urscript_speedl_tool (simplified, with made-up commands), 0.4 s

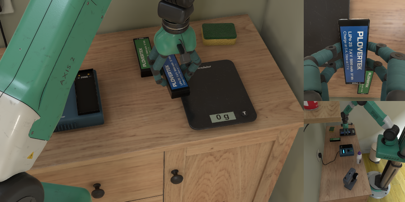R 44 728 720, 0 100 0, -96 -1 -27, 40, tips 18 -27 146, 18 28 146, -18 28 146, -18 -28 146. Camera 805, -1 75 66, 100 1 0

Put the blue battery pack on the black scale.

speedl(in_tool([0.040, -0.195, 0.022, 0.01, -0.02, 0.16]), a=5)
rq_move(205)
set_thumb([0.000, 0.000, 0.000])
set_index([0.000, 0.000, 0.000])
set_middle([0.000, 0.000, 0.000])
set_ring([0.000, 0.000, 0.000])
